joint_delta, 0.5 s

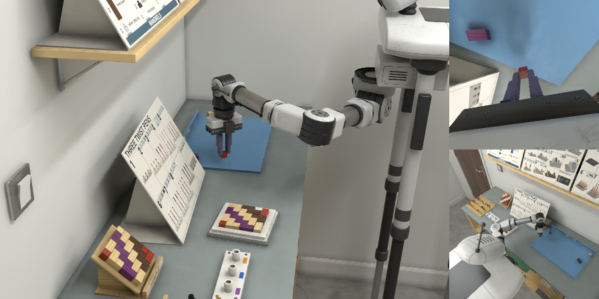R joints -68 95 83 107 83 95 12, 705 117 929, -1 0 -100, -79 -62 1, 18. Torso joints 600. Base. Camera 394 1886 1780, 16 -89 -43, -98 -18 1

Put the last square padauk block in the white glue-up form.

R330487477525503526820482 B500500500
